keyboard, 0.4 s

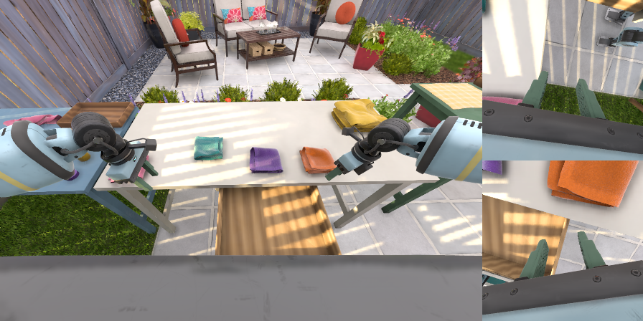R 334 488 326, -18 98 8, 87 12 48, 47. L -290 449 277, 17 99 0, -1 0 -100, 45. Base. Head 0 52. Camera 1361, 0 78 62, 100 0 0

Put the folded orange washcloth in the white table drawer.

R> d44 w61 i1 e14 j3
